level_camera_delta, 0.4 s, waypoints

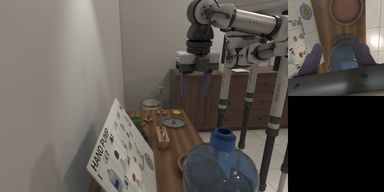R 149 168 548, -1 100 10, 99 0 11, 55. Base. Camera 504, -1 31 95, 100 2 0

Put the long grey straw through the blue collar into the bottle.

R471513627509487502497 B500500500
